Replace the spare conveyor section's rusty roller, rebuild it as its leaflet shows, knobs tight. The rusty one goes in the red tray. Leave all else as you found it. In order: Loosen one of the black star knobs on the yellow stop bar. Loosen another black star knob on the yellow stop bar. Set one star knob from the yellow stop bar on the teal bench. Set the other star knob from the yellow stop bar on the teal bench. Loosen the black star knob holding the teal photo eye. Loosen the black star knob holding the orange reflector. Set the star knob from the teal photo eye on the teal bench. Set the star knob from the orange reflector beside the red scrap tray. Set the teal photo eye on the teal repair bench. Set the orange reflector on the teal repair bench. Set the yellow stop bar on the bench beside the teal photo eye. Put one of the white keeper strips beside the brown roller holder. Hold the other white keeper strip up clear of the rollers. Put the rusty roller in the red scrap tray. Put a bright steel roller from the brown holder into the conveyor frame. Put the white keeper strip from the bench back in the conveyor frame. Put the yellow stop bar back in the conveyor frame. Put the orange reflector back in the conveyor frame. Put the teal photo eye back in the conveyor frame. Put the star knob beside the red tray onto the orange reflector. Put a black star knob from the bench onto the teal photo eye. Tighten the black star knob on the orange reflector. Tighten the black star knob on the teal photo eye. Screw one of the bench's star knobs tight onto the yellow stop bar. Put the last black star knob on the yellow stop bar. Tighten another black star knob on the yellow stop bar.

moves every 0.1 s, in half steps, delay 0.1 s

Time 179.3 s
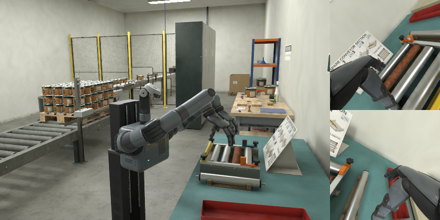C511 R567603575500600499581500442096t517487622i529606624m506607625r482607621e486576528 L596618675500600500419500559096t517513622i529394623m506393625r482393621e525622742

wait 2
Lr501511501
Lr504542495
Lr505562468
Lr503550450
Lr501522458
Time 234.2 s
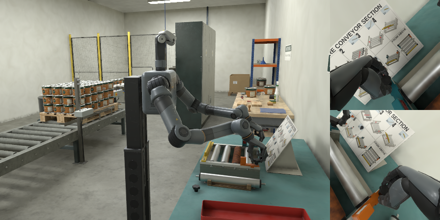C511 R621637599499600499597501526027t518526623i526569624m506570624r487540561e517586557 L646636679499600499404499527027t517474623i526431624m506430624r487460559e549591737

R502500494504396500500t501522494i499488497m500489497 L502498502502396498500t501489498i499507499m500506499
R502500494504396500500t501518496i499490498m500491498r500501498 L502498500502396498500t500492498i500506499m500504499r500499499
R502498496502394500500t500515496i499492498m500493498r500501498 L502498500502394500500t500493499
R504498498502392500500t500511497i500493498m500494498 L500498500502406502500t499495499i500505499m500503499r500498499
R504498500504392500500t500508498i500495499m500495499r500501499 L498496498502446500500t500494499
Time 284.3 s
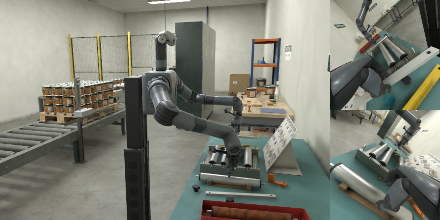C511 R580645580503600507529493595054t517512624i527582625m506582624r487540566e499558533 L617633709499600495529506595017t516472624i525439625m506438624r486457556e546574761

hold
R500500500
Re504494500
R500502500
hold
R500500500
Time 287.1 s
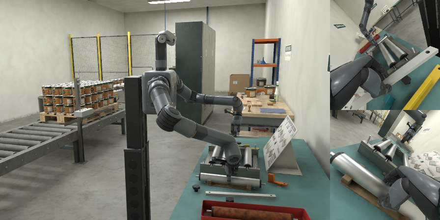C511 R580656580502600507529493595038t517520623i526575625m506575624r487540561e502565536 L617633709499600495529506595017t517472624i525439625m506438624r486457556e546574761

hold
Rr500501498
hold
R500498498 Lm500508497
Rr500501498
hold
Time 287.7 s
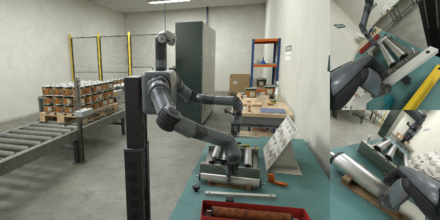C511 R580656580502600507529493595038t517520623i526575625m506575624r487541558e502565536 L617633709499600495529506595017t517472624i525439625m506438624r486457556e546574761

hold
R500492498
R500482498
R500466498
R500450502500500500500
R500432510500506500500
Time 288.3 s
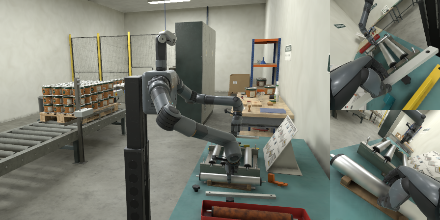C511 R580652579502600507529493595038t516520623i526575625m506575624r487542556e500561535 L617634709498600495529506595017t517472624i525439625m506438624r486457556e546574761

R507416520500512500500e491446482
R513404534500522500500
R517408545500530502500
R520432555500536502500
R524458559498542500500t506540485r500501500
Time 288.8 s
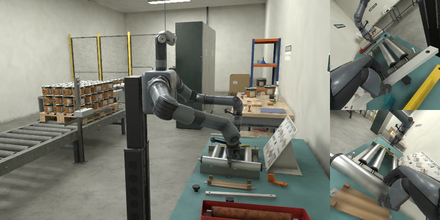C511 R583631587503600506546493589038t516520623i526574625m506575624r487542556e498548531 L617633709498600495529506595017t517472624i525439625m506438624r486457556e546574761

R524480565500544500500
R526492571500546498500
R524502575500546498500
R524502575500546498500
R526504573500546498500e512616554
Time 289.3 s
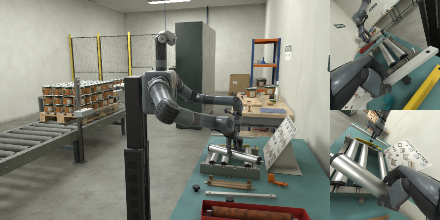C511 R590627606505600504578494563038t516520623i526574625m506574624r486543556e501564536 L617633709498600495529506595017t517472624i525439625m506438624r486457556e546574761

R526504573500548498500e518616567
R526506573498548498500e526602575
R526504573498546498500
R526504575498546498500
R524504575498548500500
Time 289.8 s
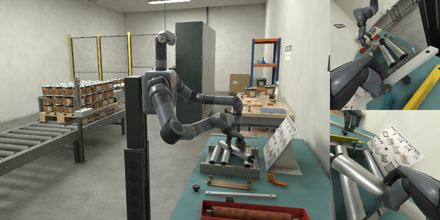C511 R598629624507600502597493524038t516520623i526574625m506574624r486543556e509589556 L617633709499600495529506595017t517472624i525439625m506438624r486457556e546574761

R524504575498546500500
R524504573498546498500
R522508569498544498500
R520512561498538498500
R513524544500528498500
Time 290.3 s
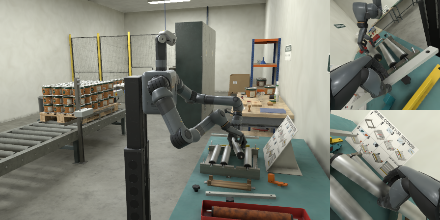C511 R605631641507600499599493485038t517520623i526574625m506574624r486543556e518598577 L617634709499600495529506595017t517472624i525439625m506438624r486457556e546574761

R507534526500516500500 Lt502483495m500507497
R500534510
R500524502500502500500e502500502
R498512498
R498500500
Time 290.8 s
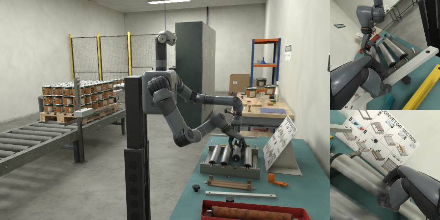C511 R607640647506600498595493471038t517520623i526574625m506574624r486543556e521600587 L617634709498600495529506595017t517472624i525439625m506438624r486457556e546574761

hold
hold
R498498500502500498500
R498500502504500498500
R496504502504500498500
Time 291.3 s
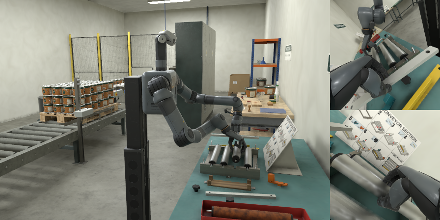C511 R607640647507600499595493471038t517520623i526574625m506574624r486543556e521600587 L617634709498600495529506595017t517472624i525439625m506438624r486457556e546574761

R496506502504500498500
R498510500
R500510500
R500514500
R498514500
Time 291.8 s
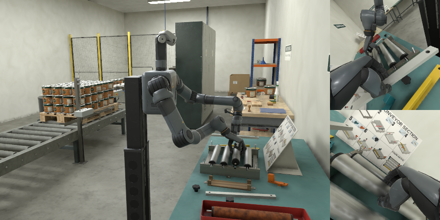C511 R607644648508600501595493471038t517519623i526574625m506574624r486543556e519601587 L617634709498600495529506595017t517472624i525439625m506438624r486457556e546574761

R498516500
R498516500
R498512500
R498508500
hold
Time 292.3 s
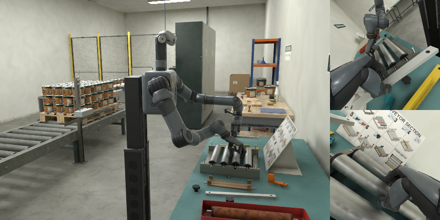C511 R607649648508600501595493471038t517519623i526574625m506574624r486543556e519601587 L617633709498600495529506595017t517472624i525439625m506438624r486457556e546574761

hold
hold
R500500498t503522495i499489498m500489497
Rt500501500i500500501m500499500
Rt500499500i500501500m500501500
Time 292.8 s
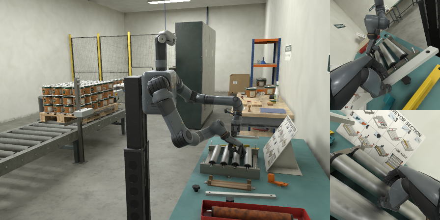C511 R607649648509600501595492471040t517518624i526575625m506574625r486543556e519601587 L617633709499600495529506595017t517472624i525439625m506438624r486457556e546574761

Rt500499500i500501500m500502500
Rt500499499i500502499m500503499
Rt500498500i500502500m500503500
Rt500494500i500505500m500507500r500499504
Rt500495500i500503500m500509500r500499505
